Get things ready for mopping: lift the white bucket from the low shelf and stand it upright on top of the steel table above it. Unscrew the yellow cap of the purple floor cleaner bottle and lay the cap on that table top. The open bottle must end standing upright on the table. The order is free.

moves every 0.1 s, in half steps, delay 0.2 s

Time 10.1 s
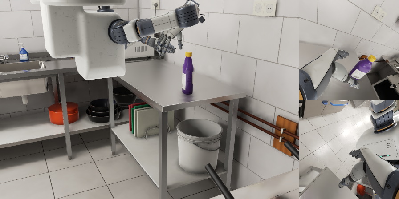C519 R525560603494595529414511449096t515488623i521606624m504606625r487607622l472604602e536517541 L527578708544549424413503451096t515512623i521394624m504394625r487393622l472396602e435580693

R483492566483566511500 L541544487499512502500
R491496569484568509500 L541544487499512502500
R496498571485568507500 L541544485501510503500
R504500572485568505500 L541544485501510503500
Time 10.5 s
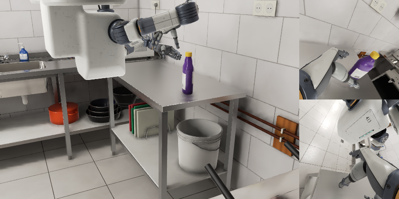C519 R520558618497599516400496503096t515488623i521606624m504606625r487607622l472604602e537514549 L537589705535549420408502460096t515512623i521394624m504394625r487393622l472396602e447580691

R511504572484570503500 L543544486502510501500
R517506565487564502500 L540542489500510500500
R521506556490556499500 L534538489499508502500
R517506542492544497500 L524528492501506503500
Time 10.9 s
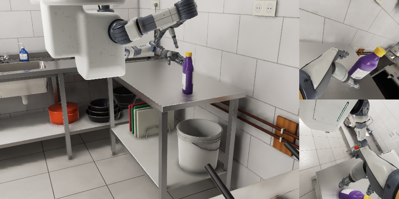C519 R522559633499600505414496551096t515488623i521606624m504606625r487607622l472604602e536511556 L546598702528550418405501468096t515512623i521394624m504394625r487393622l472396602e460576690

R513504528494530498500 L517518493502504501500
R507502515496516499500 L510510497
hold
hold
